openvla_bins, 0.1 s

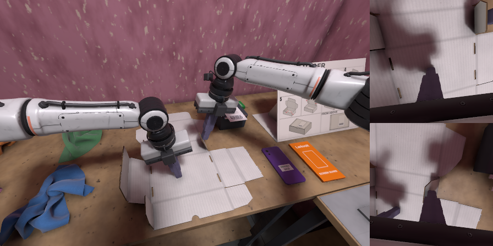R 76 47 578, -17 77 61, 96 -1 27, 0. L -23 166 512, 19 72 67, 96 -28 4, 0. Base. Head -6 40. Camera 473, 0 -76 -65

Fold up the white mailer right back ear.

120 136 132 126 122 135 1 128 128 128 128 128 128 0 128 128 128 128 128
